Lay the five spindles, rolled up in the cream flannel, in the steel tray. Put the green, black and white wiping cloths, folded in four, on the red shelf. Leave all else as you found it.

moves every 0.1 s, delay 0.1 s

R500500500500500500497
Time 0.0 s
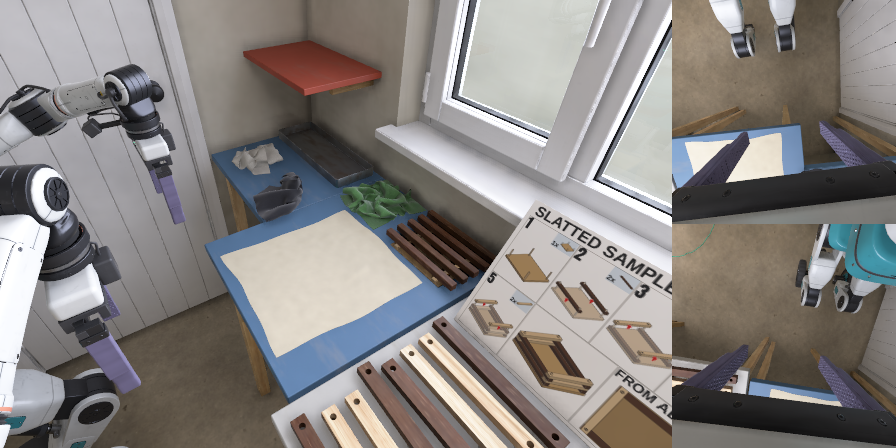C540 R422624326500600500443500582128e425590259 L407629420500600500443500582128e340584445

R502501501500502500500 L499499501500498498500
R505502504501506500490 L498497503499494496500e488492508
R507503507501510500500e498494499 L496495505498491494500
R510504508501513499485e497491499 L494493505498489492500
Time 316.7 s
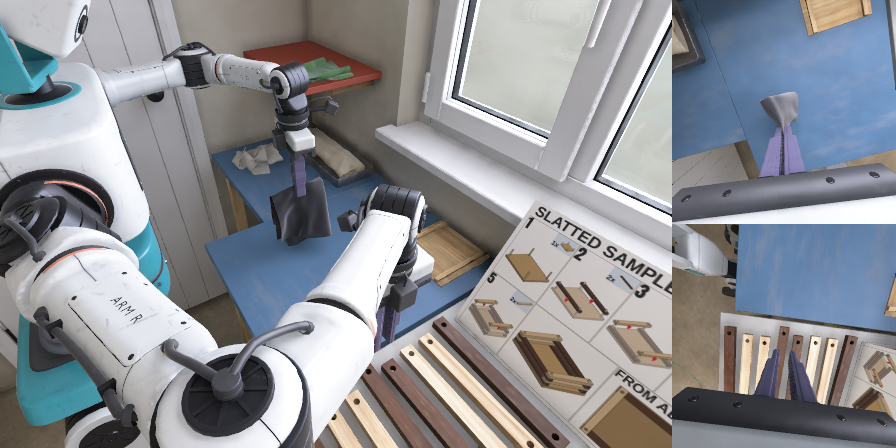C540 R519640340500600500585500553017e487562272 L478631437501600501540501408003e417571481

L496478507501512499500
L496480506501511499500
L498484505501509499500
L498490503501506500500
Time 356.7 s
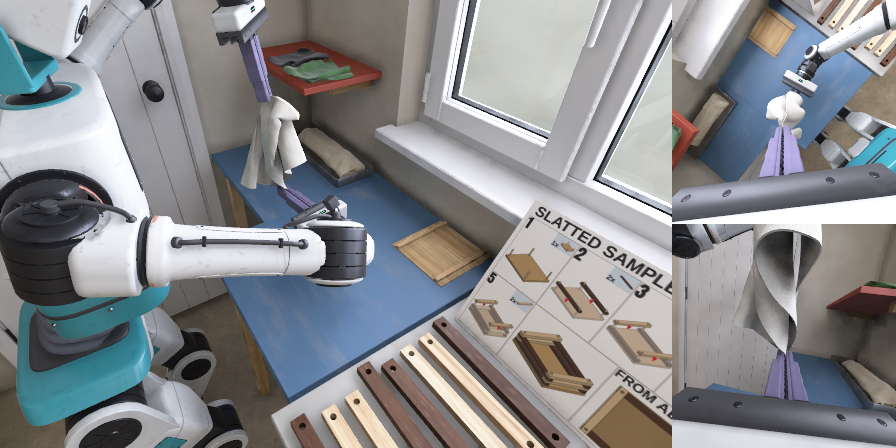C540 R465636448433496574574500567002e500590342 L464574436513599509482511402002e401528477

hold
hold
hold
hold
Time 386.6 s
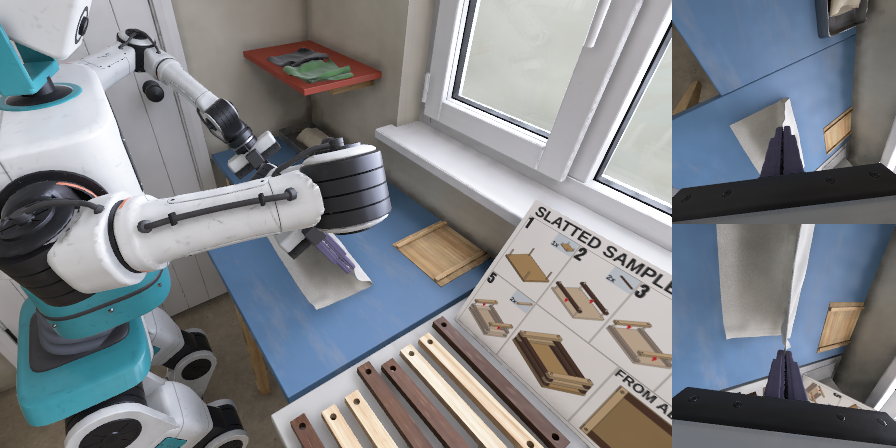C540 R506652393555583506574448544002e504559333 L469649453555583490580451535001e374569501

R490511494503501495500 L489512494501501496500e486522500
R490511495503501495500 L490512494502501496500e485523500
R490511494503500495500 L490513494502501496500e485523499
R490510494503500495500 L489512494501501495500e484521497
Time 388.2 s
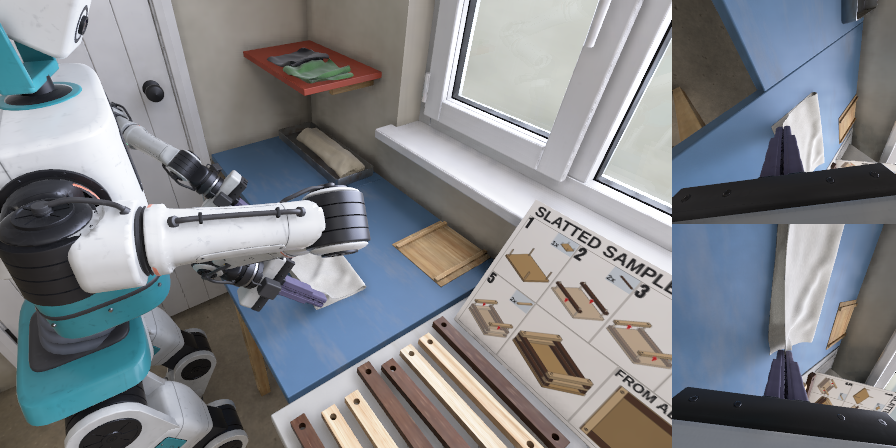C540 R492669385573567517559427533002e500582347 L455669445570571493570434525001e344610488

hold
hold
hold
R500500500500500500515 L500500499500500500515
R499500500499500500500 L500499499
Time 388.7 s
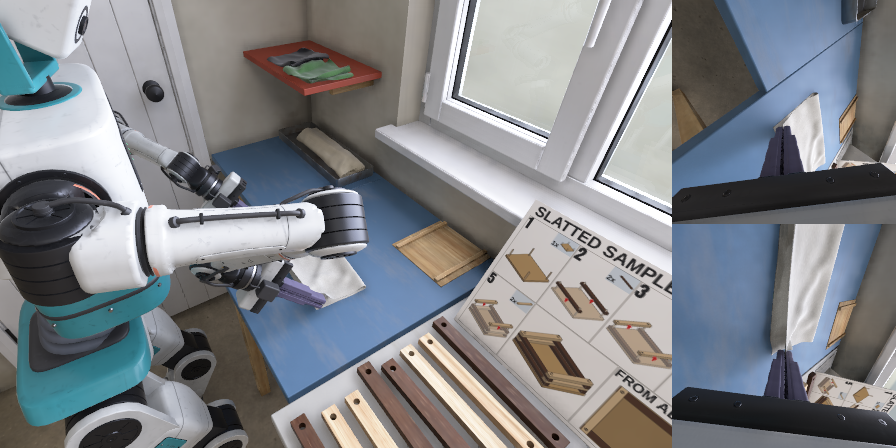C540 R492669384573566518559426533002e500583347 L454669445570571494570433525001e342612486

L499498499500499500500e499503497
Le498503497
hold
R499500499 L500500499
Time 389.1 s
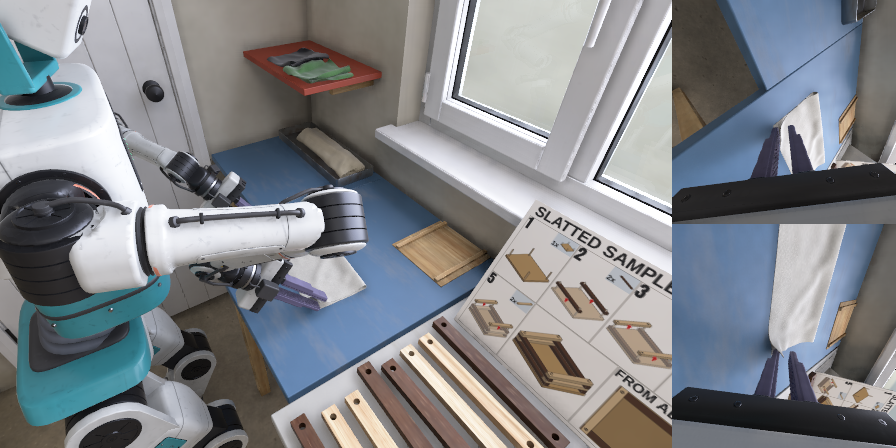C540 R492669384573566517559426533017e500583348 L454669444570571494570433526016e342613485

R498499499 L499499499e497503497
Le497503497
R499500499500500501500 L498500499500500501500
R495500496498500504500 L495500497499501502500
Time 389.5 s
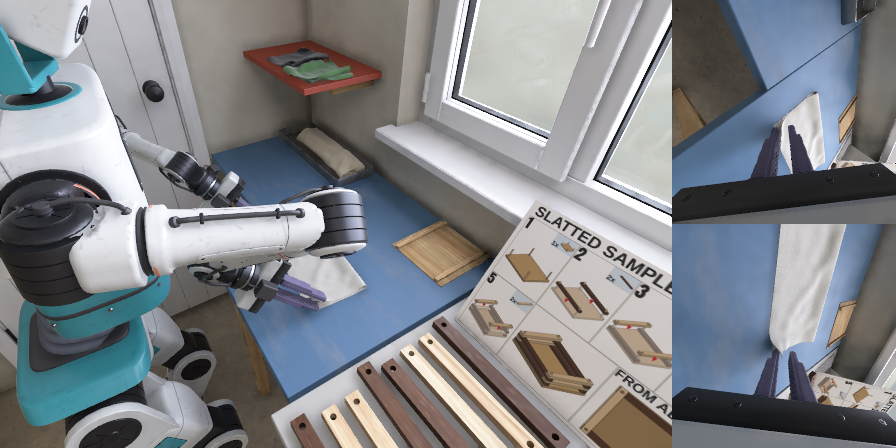C540 R491669384573566517559426533017e500583348 L454669444570571495570433526016e341614484

R490499492496499507500 L491499495499502504500
R488497488495499510500 L488497493499503506500
R489496484494499512500 L487496492500505507504
R497495482494499513500 L492495493503507508500
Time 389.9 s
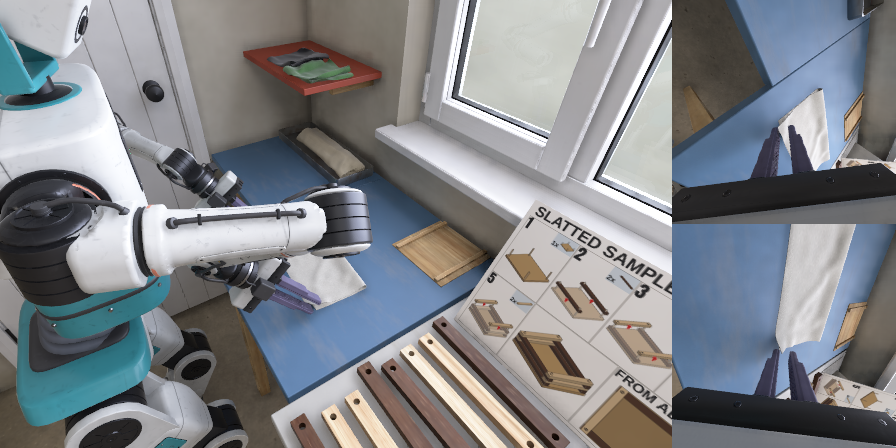C540 R487668381566574514565434538017e501580344 L450668442566575492574438525016e341612486

R505494482495498514500 L498493494505508509507
R510492481496498514500 L502492493506509509500
R511491481496498513500e502480439 L503491494507510509509
R512491481496498513500e496490436 L504491495507510510500
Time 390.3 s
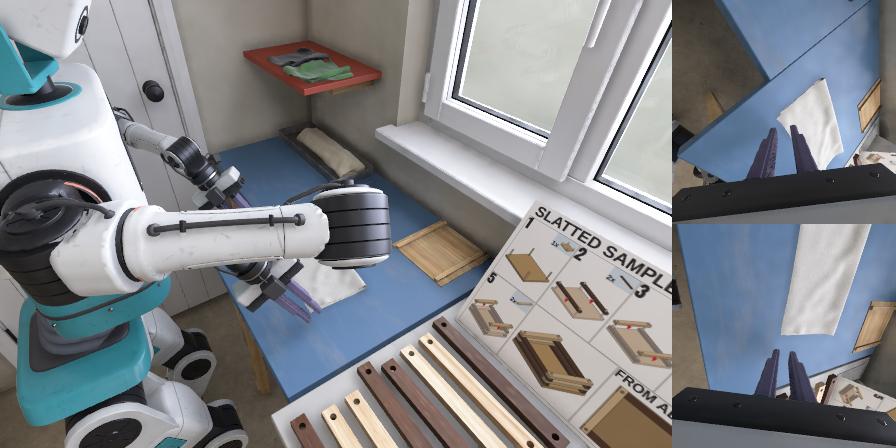C540 R489665373549586509576452544017e505568327 L448665439554583490584447512023e349612488

R512491481496498513500e492491440 L504491495507510510503
R512491482496498513500e489493447 L504491495507511509500
R512490482496498513500e486499456 L504492494507511508504
R512490484497498510500e487499464 L508495494506511508500
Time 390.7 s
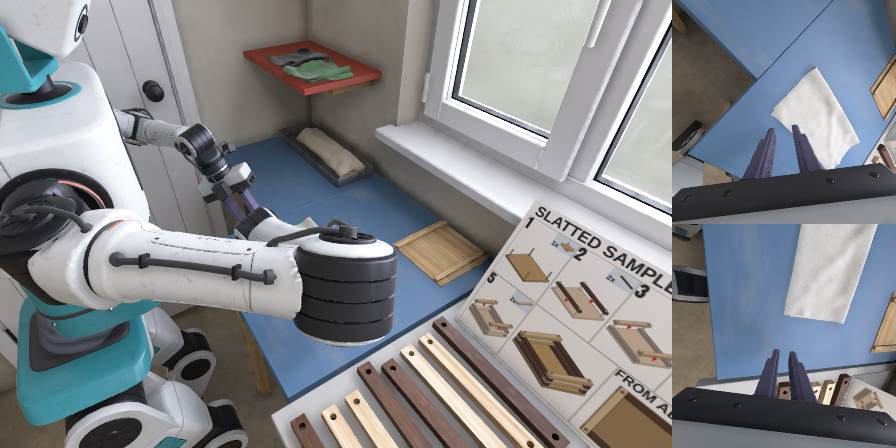C540 R494661365531595505582470549017e502564301 L450661437540591491591459493030e365614488

R513489486498498507500e489494473 L513497494505512507506
R513489488499499505500 L517499493504513505500
R512490488499500504500 L519501492503514504505
R512490487499500503500 L519502492503514505500
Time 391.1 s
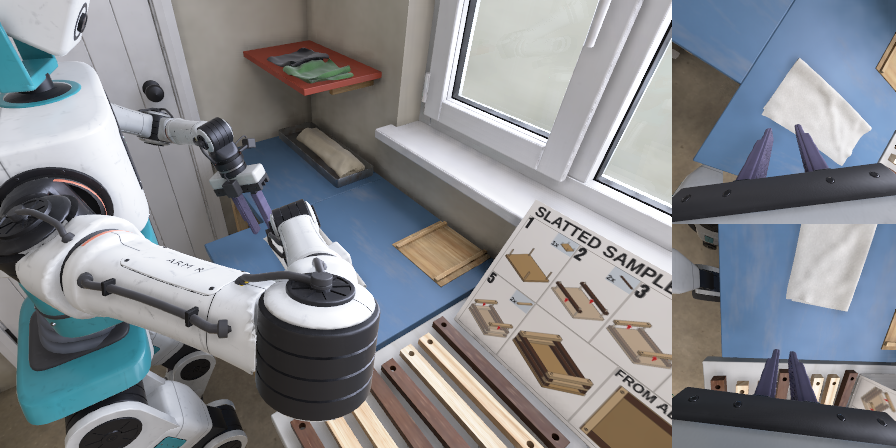C540 R499656359519598503584482551017e497562288 L455659434529595492591470473040e380613486

R513489487499500503500 L519501492504514505506
R513489488499500504500 L519501493504514504500
R513489489499499504500 L519501493503514504505
R513489488499499503500 L519501493503513504500
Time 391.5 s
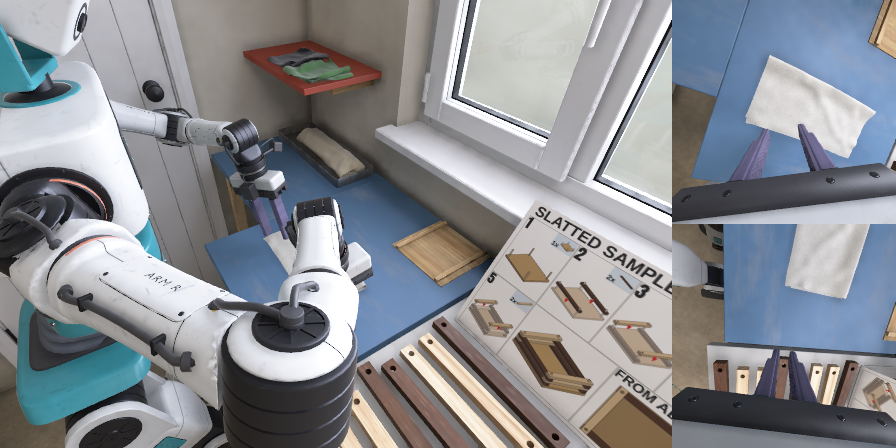C540 R504652354514599502585487552017e493562280 L463660431521597492586478454051e393612482

R513489488499500503500 L519501493504513504506
R512489488499500504500 L519501492504514504500
R512489488499500504500 L520501493504514504505
R513488488499500503500 L520501493503514504500
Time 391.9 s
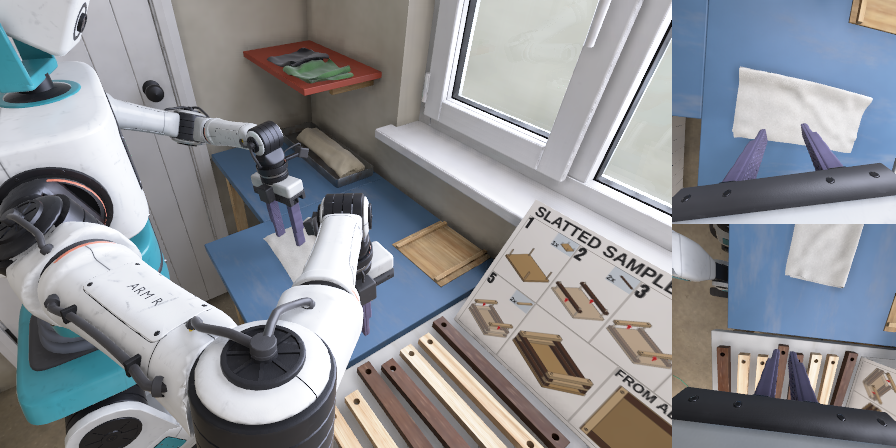C540 R510647348508600501585493553017e490562276 L472661427512599494574487434062e406608477

R513489488499499503500 L519501493503514504506
R512489488499499503500 L519501493504514504500
R512489489500500503500 L519501494504513504500
R510492491500500503500 L515501495503510503500
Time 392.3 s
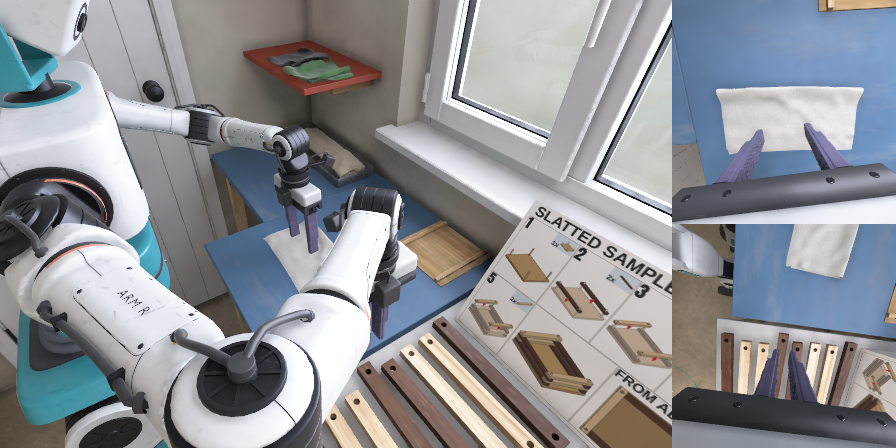C540 R516642343503600500584498553017e488562274 L481661424503600497559496419073e417604469

R506495494499500502500 L509501497501507502500
L504500499
R501499500 L501500500500501499505
hold
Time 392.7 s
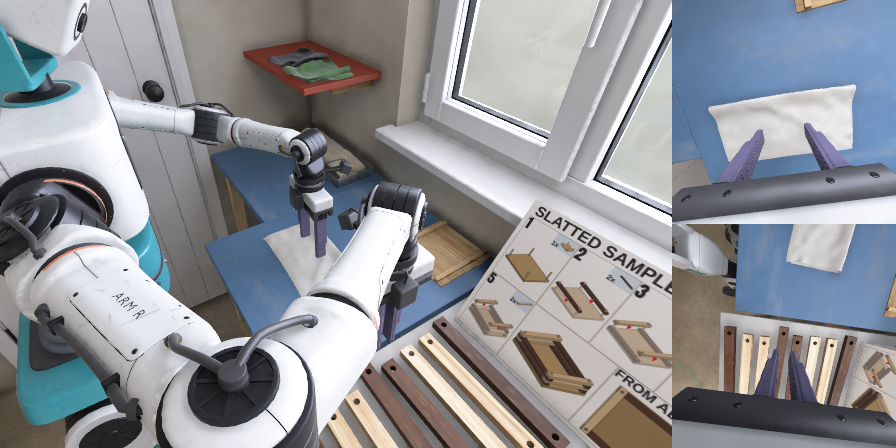C540 R519639340500600500585500553017e488561273 L485662423499600499549500413073e423601464

L500500500
hold
L500500500500499500505
L500500500500499500497
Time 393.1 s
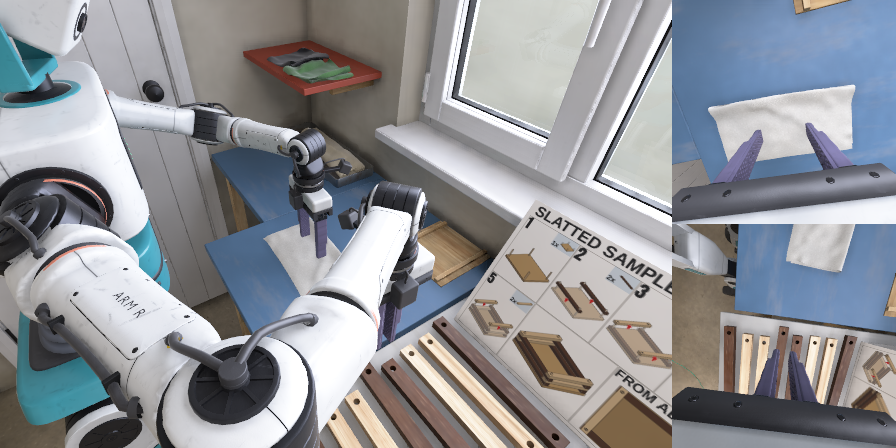C540 R519639340500600500585500553017e488561273 L485662423500600500549500413078e423601464

hold
hold
L500504499
L499509499
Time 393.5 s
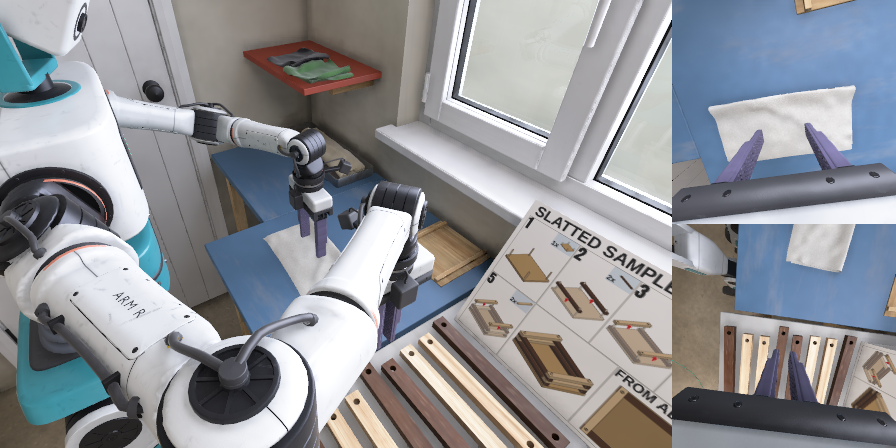C540 R519639340500600499585500553017e488561273 L485662423500600500550500413075e423601464

L499514499
L499516499
L499517498
L499516498
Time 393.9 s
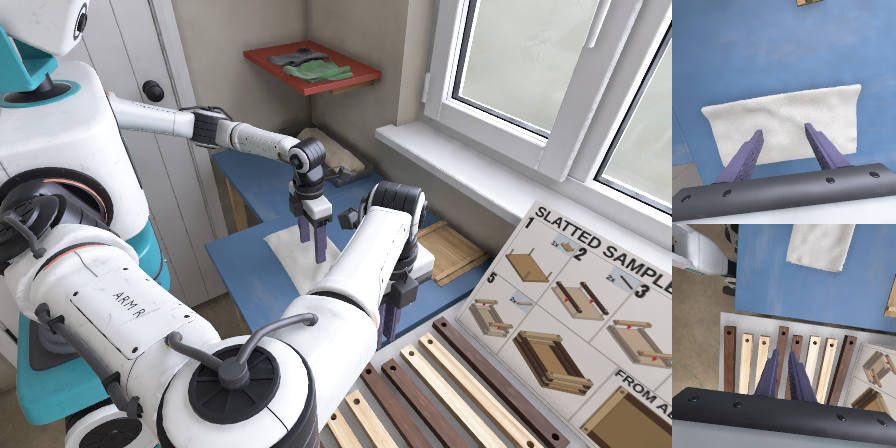C540 R519639340500600499585500553017e488561273 L485667423500600500550500413075e422603463

L499512499
L500508500
hold
hold
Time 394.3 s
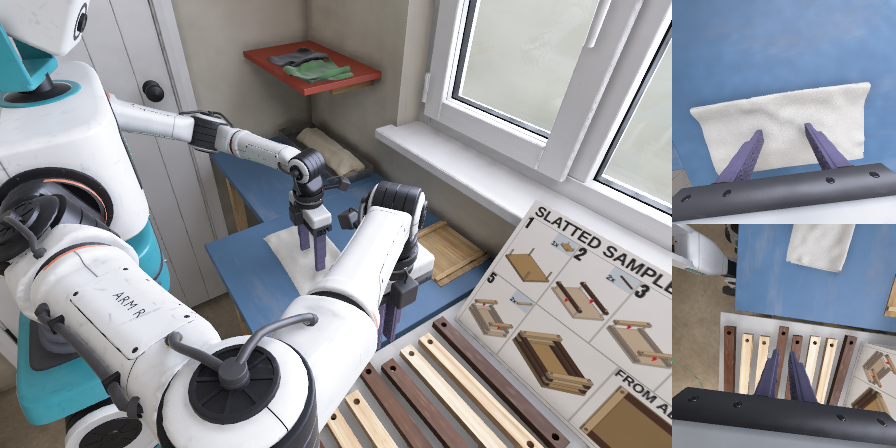C540 R519639340500600499585500553017e488561273 L485672422500600500550500413075e421605462

L500500500
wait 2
L500502500
L500504500
L500504500
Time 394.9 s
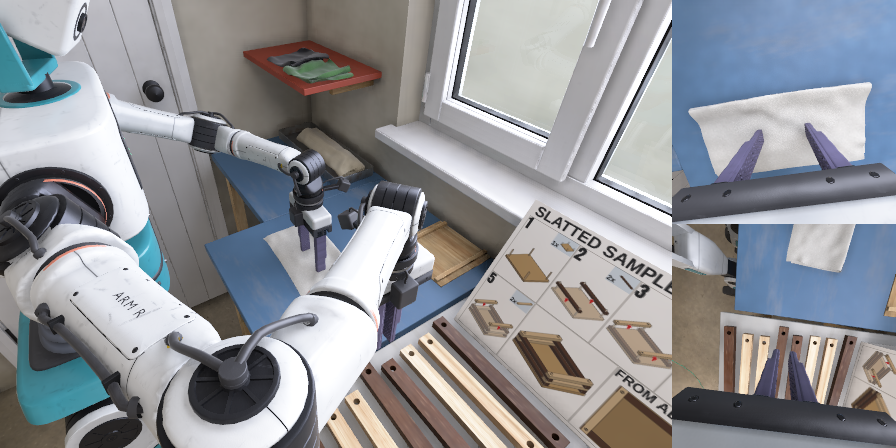C540 R519639340500600499585500553017e488561273 L485673422500600500550500413075e421606462

L500504500
hold
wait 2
L500504500500501500492
R500500500
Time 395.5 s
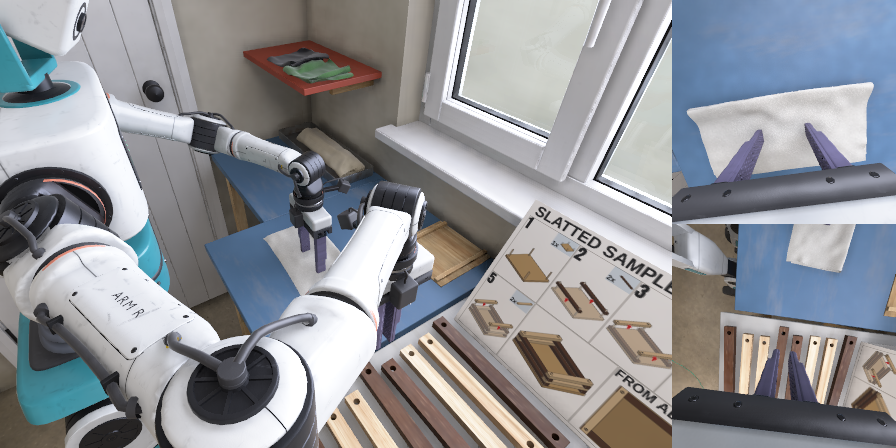C540 R519639340500600500585500553017e488561273 L485674422500600500550500413075e421606462

hold
hold
hold
L499503500
L499503500500500500494
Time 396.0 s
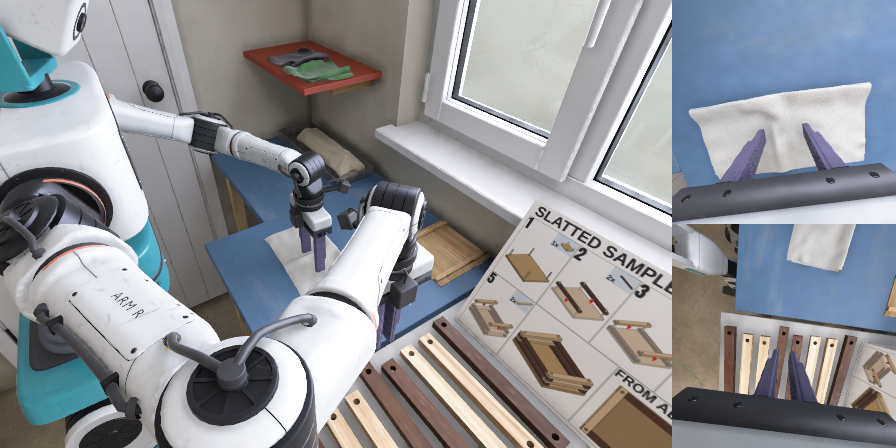C540 R519639340500600499585500553017e488561273 L485674422500600500549500413067e421606462

L499504501
hold
hold
L499504500500499501493
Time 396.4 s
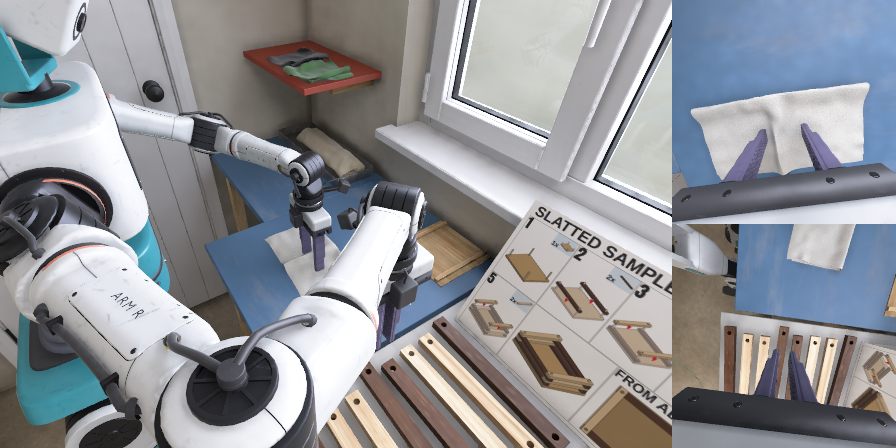C540 R519639340500600500585500553017e488561273 L485674422500600500549500413061e421606462

hold
L499504500500500500500
hold
L499504500500500500494
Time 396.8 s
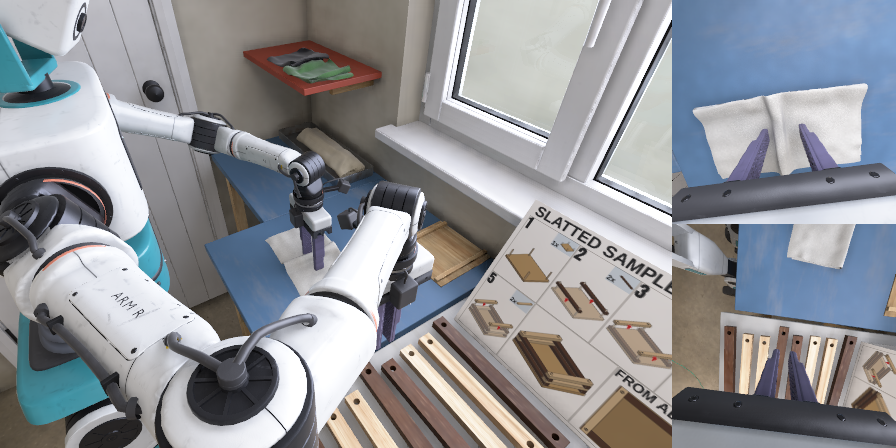C540 R519639340500600500585500553017e488561273 L485674422500600500550500413054e421606462

hold
hold
L499505501
L499505501500500501493
L499504500
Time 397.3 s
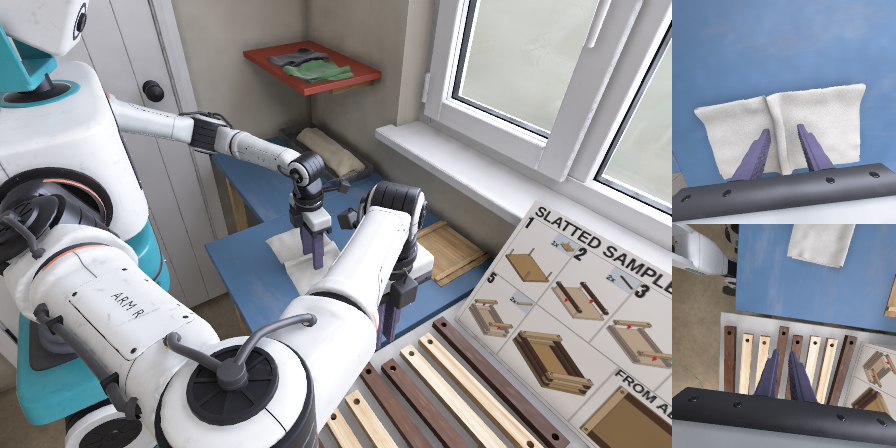C540 R519639340500600500585500553017e488561273 L485674422500600500550500413042e421606462

hold
hold
L499504500500500500494
hold
L499505501
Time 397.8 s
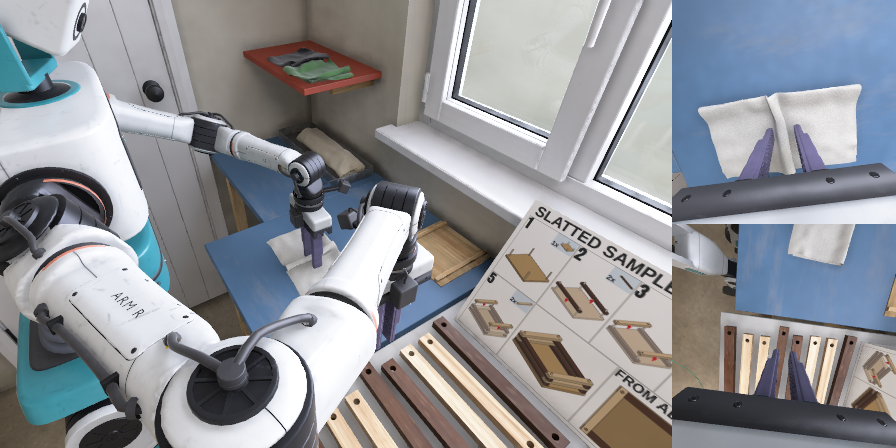C540 R519639340500600500585500553017e488561273 L485674422500600500550500413036e421606462

hold
L499504501500500501493
hold
hold
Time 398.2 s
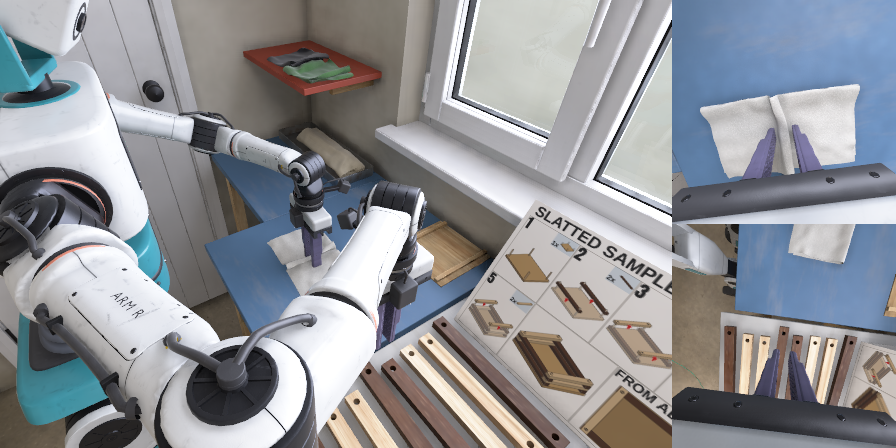C540 R519639340500600500585500553017e488561273 L485674422500600500549500413030e421606462

hold
L499504500500500500494
hold
L499505501
hold
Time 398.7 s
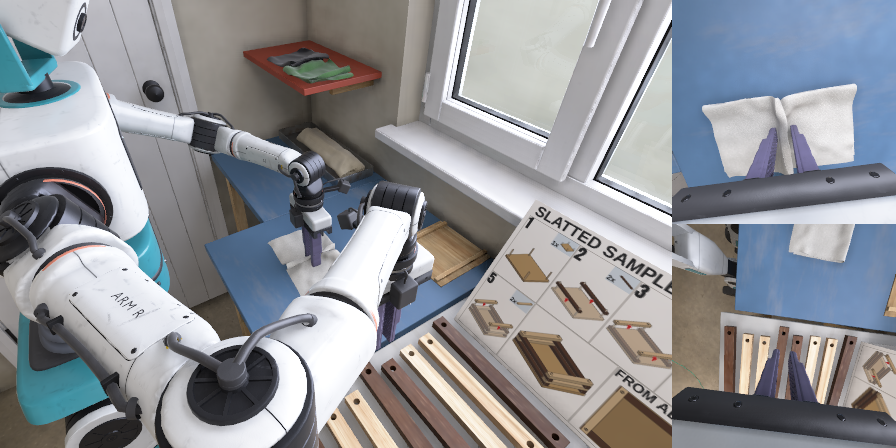C540 R519639340500600500585500553017e488561273 L485674422500600500549500413025e421606462

L499505501500500500492
L499504501
hold
hold
L499505501501500501494
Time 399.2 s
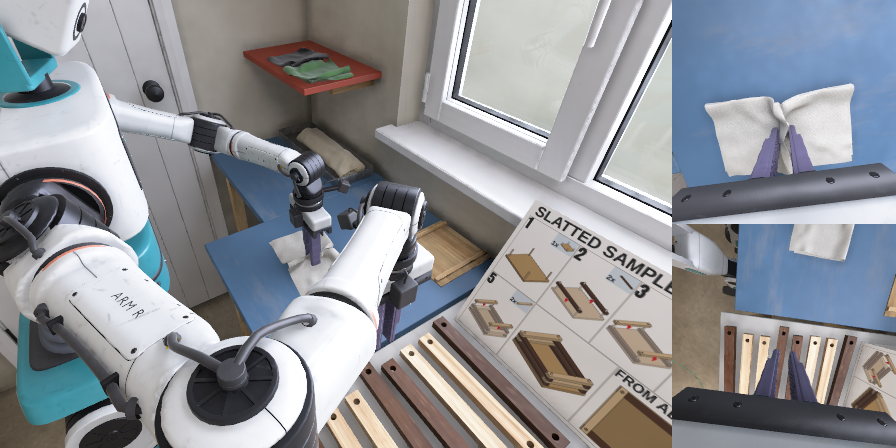C540 R519639340500600500585500553017e488561273 L485674422501600500549499413017e421606462

hold
hold
L499504501
L499504501500499500495
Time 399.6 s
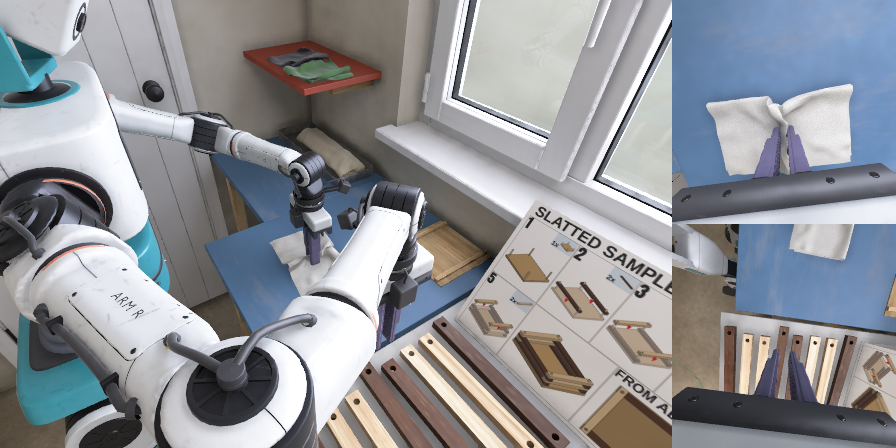C540 R519639340500600500585500553017e488561273 L485674422500600500549500413012e421606462

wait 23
L499504501
hold
hold
hold
hold
hold
hold
hold
hold
hold
hold
hold
hold
hold
hold
hold
hold
hold
hold
hold
hold
hold
hold
L499505501
hold
L499504501
hold
hold
hold
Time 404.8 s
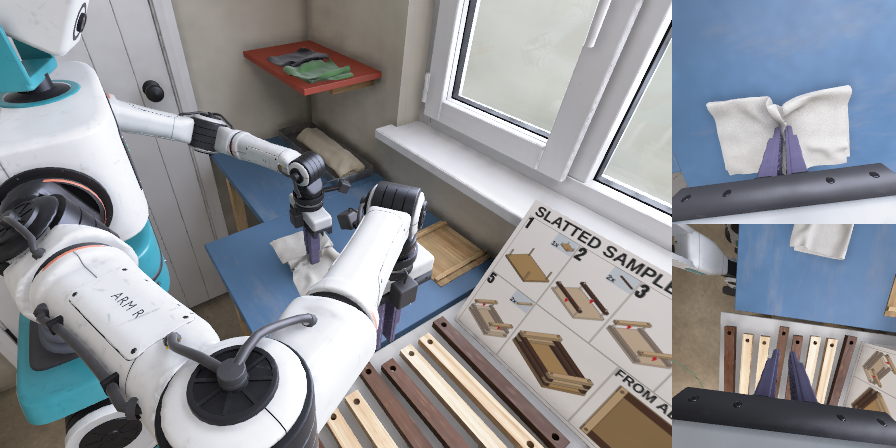C540 R519639340500600500585500553017e488561273 L485674422500600500550500413006e421606462

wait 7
L500501500
L499501501
L499501501
L499499501
hold
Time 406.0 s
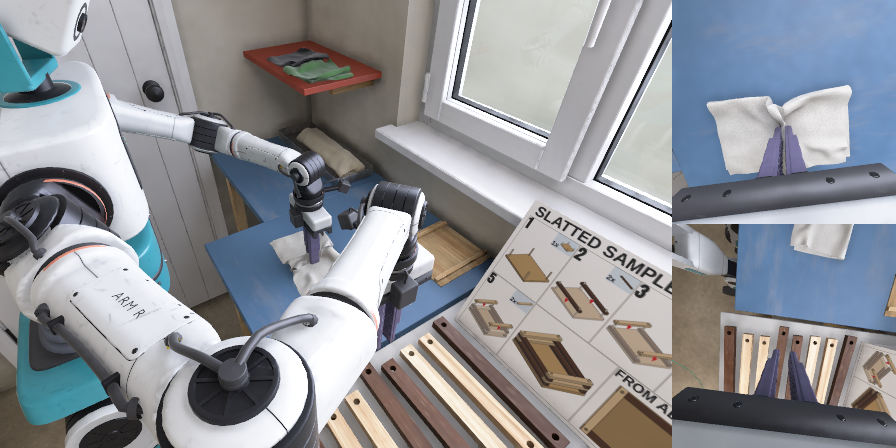C540 R519639340500600499585500553017e488561273 L485674422500600500550500413006e421606462

hold
L500500500
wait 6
L500500500500501500495
hold
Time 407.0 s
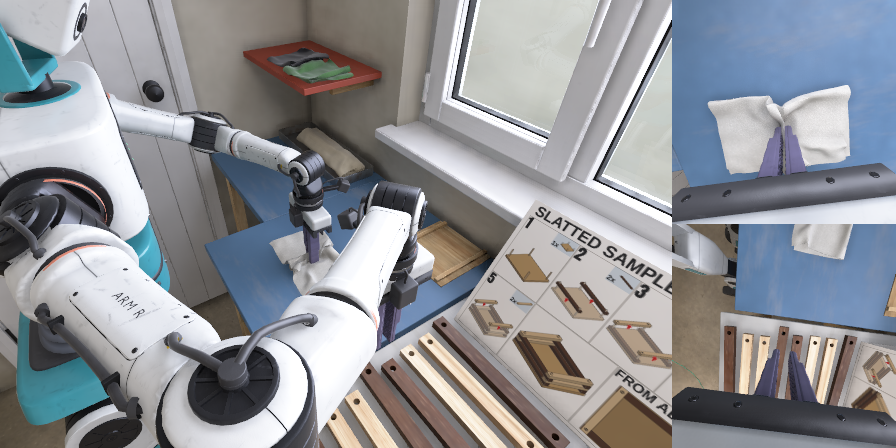C540 R519639340500600499585500553017e488561273 L485673422500600500550500413005e421606462

L500500500500500500500
hold
hold
hold
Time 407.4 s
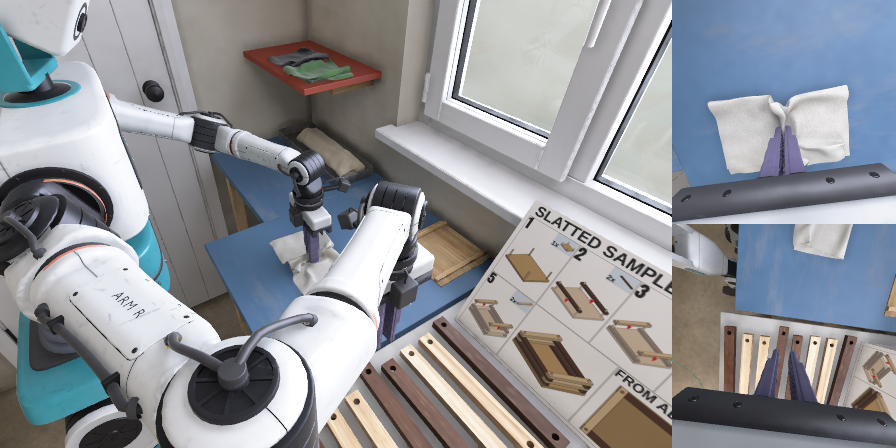C540 R519639340500600499585500553017e488561273 L485673422500600500550500413003e421605462

hold
L500501500
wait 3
L500494500
L500487500
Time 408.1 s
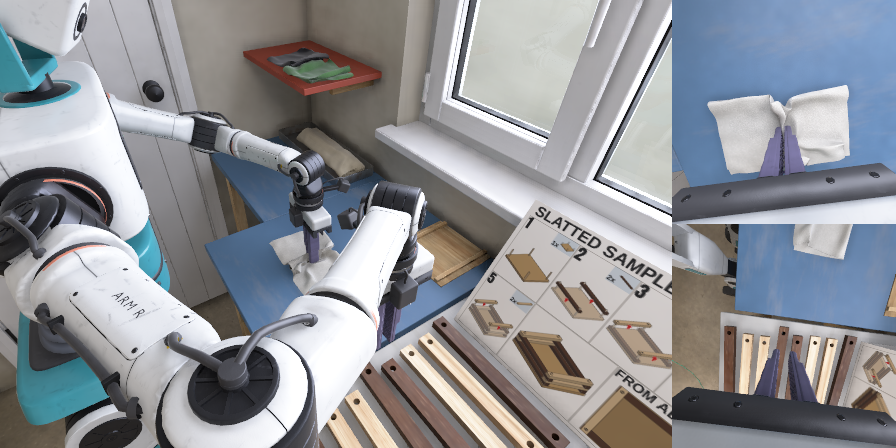C540 R519639340500600499585500553017e488561273 L484673422500600500550500413003e421606462

L500481500
L500478500
L500476500
L501476500
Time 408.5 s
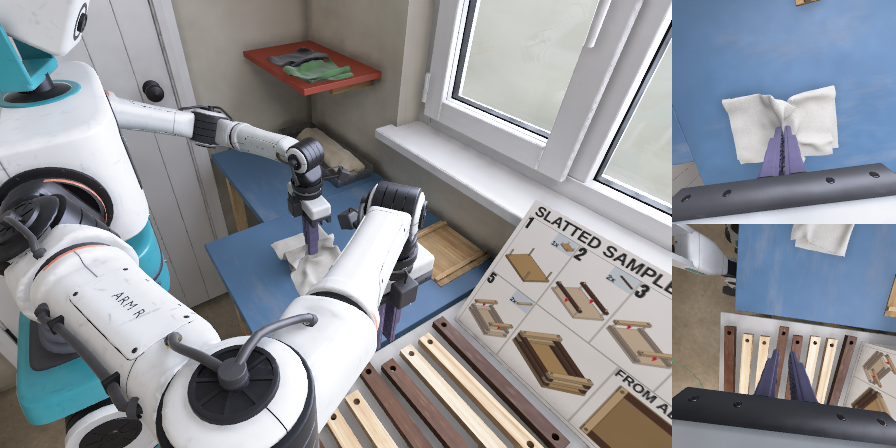C540 R519639340500600499585500553017e488561273 L484666422500600500550500413003e422603464

L500476500
L499476501500501501500
L500476502
L500476501500502501500e503485504
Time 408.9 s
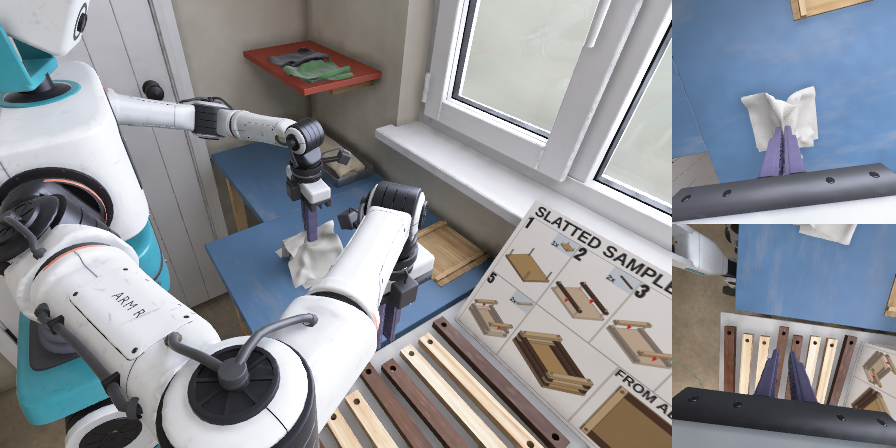C540 R519639340500600499585500553017e488561273 L484654422500600500549500413003e424598465

L499476501500503500500e504478507
L499476502500502500500e503474509
L499476502499502500500e502476508
L499476502499503500500e502481505
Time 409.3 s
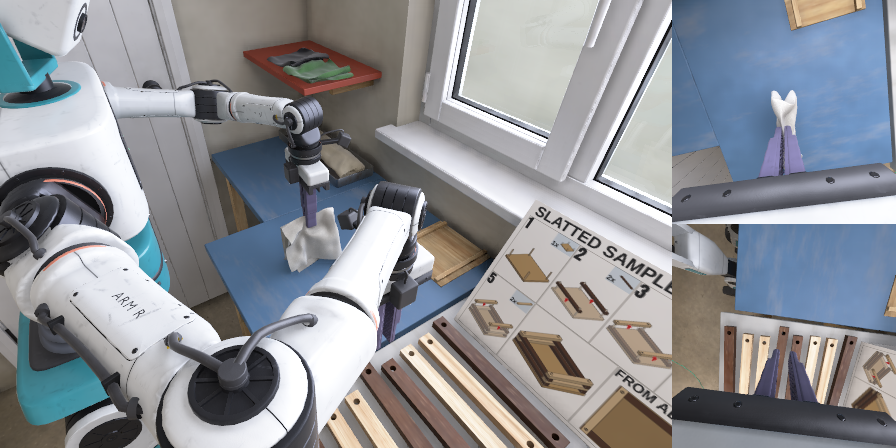C540 R519639340500600499585500553017e488561273 L484645423500600500546500411003e425589468

L497478505500505500500e500482506
L495479509501507500500e497477510
L494480512501509499500e495481511
L494480512501510499500e493480512
